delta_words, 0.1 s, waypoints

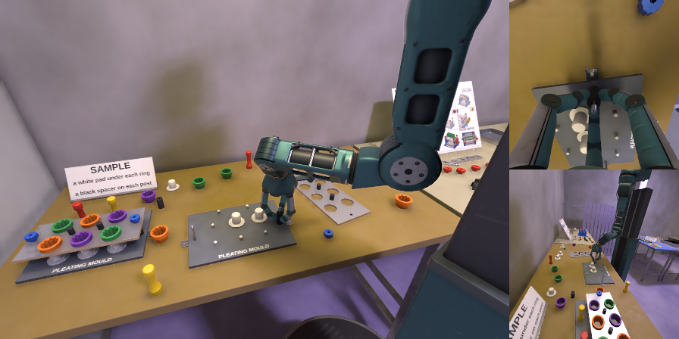R 58 470 559, 0 100 0, -40 0 -91, 13, tips 0 -16 152, 14 8 152, -11 6 152. Base. Camera 511, -2 49 87, 100 3 0

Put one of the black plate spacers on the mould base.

R away 1 close 13t500502499i498498499m502498499 B500500500
